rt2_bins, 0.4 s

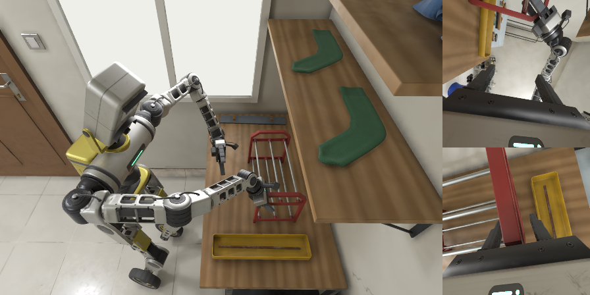R 611 114 180, 52 15 -84, 31 -95 1, 56. L 366 227 186, 42 -91 0, 1 0 100, 86. Base. Camera 580 -465 1163, -20 62 -76, 95 31 0

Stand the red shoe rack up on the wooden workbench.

0 115 124 149 128 128 128 126 128 128 128 128 128 128 55 128 128 128
